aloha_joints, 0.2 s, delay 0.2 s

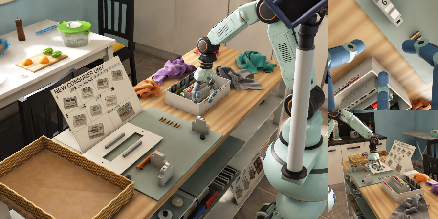R joints 4 17 113 13 46 -34, 428 10 152, -1 16 -99, 93 36 5, 59, tips 0 -38 147, 32 19 146, -32 19 147. Torso joints 301. Base. Camera -331 1342 1074, 49 -68 -54, -81 -59 0
[0.069, 0.290, 1.972, 0.231, 0.809, -0.601, 0.42, 0.000, -0.038, 0.147, 0.032, 0.019, 0.146, -0.032, 0.019, 0.147, 0.301, 0.000, 0.000, 0.000]

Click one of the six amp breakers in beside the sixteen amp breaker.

[-0.033, 0.286, 2.106, 0.397, 0.697, -0.873, 0.41, 0.000, -0.038, 0.147, 0.032, 0.020, 0.147, -0.032, 0.019, 0.146, 0.301, 0.000, 0.000, 0.000]
